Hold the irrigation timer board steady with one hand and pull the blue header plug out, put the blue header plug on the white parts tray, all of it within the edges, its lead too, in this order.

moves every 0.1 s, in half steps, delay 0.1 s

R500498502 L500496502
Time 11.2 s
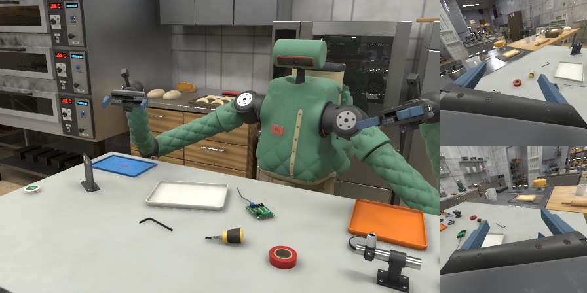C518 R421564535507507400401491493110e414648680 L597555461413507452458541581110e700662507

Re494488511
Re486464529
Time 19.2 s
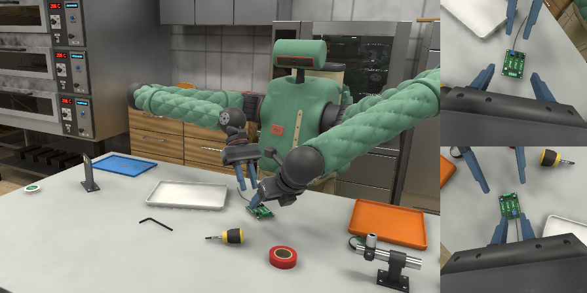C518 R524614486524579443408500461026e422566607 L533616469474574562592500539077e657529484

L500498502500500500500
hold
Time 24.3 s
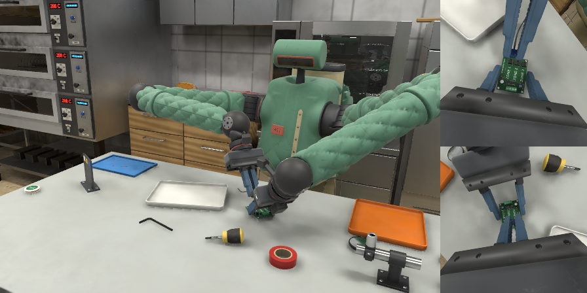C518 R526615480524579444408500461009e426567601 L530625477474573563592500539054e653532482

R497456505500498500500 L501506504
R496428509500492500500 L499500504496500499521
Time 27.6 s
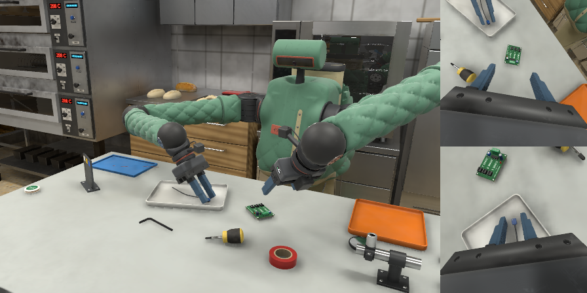C518 R494624489553579469449500414035e413592620 L539599456474574562592500539075e660525486

hold
R497486505
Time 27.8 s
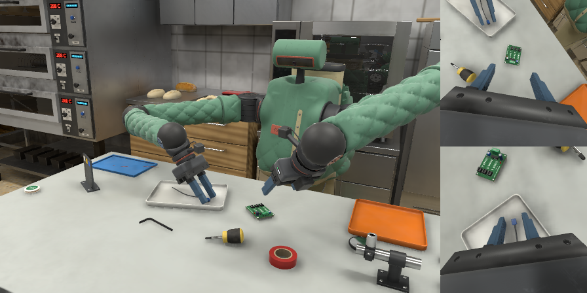C518 R494624489553579469449500414035e413592620 L539599456474574562592500539075e660525486

R493462506
R484438511
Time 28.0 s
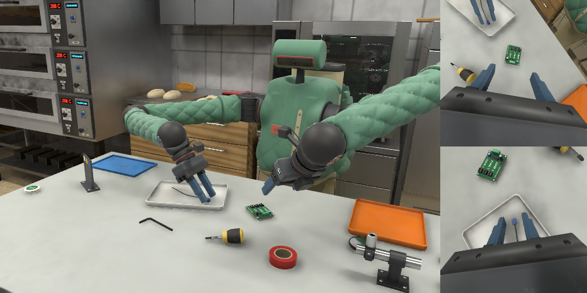C518 R494622489553579469449500414035e413592620 L539599456474574562592500539075e660525486

R470422521
R455422530e491470524
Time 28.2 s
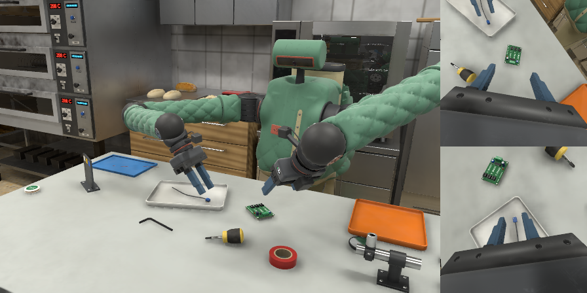C518 R491614490553579469449500414035e413589621 L539599456474574562592500539075e660525486

R446430536
R442436534
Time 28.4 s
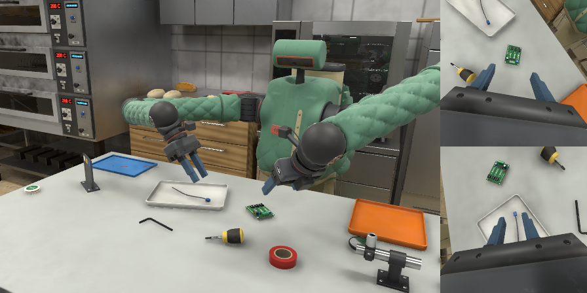C518 R486607493552579469449500414035e411585625 L539599456474574562592500539075e660526486

R451450530
R468468523
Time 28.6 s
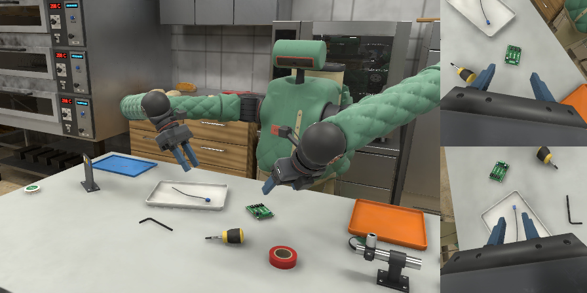C518 R480600497553579469449500414035e410583630 L539599456474574562592500539075e660526486

R486486511
hold
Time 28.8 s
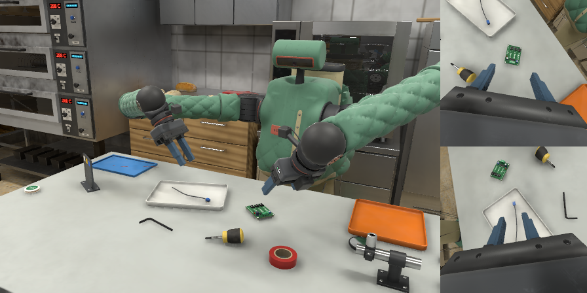C518 R477598499553579469449500414035e409582632 L539599456474574562592500539075e660526486

hold
hold
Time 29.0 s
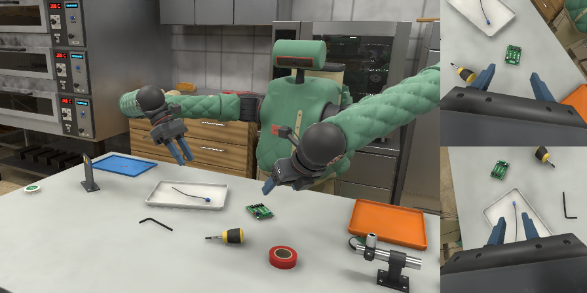C518 R477598499553579469449500414035e409582633 L539599456474574562592500539075e660526486

hold
R499496504
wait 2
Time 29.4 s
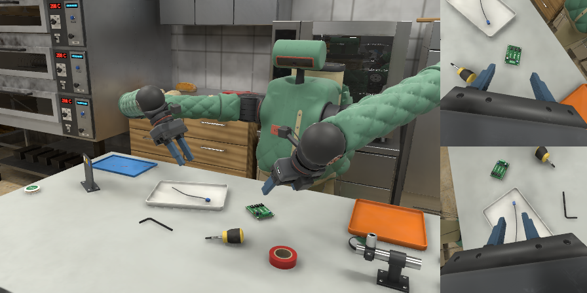C518 R477598499553579469449500414035e409582633 L539599456474574562592500539075e660526486

hold
hold
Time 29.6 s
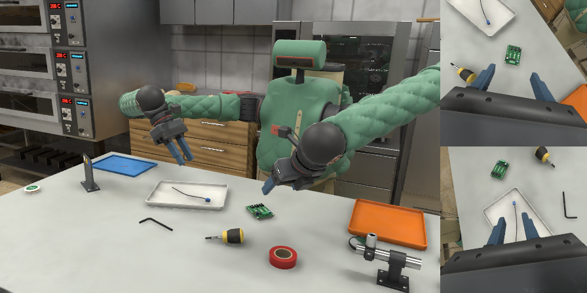C518 R477598499553579469449500414035e409582633 L539599456474574562592500539075e660526486

hold
hold
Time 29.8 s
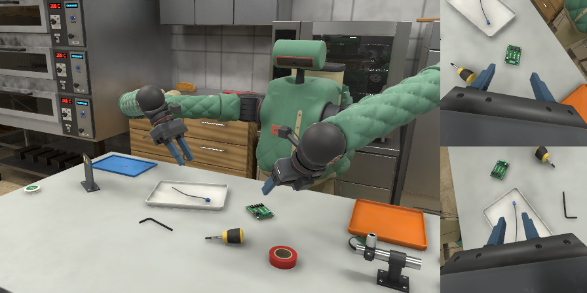C518 R477598499553579469449500414035e409582633 L539599456474574562592500539075e660526486

hold
hold
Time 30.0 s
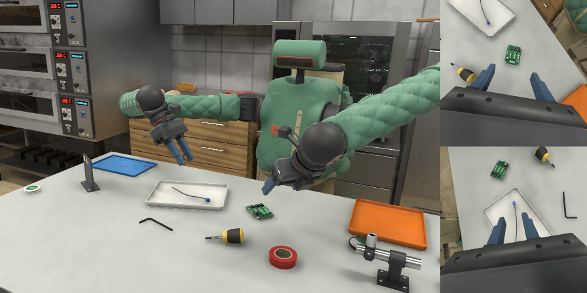C518 R477598499553579469449500414035e409582633 L539599456474574562592500539075e660526486

done
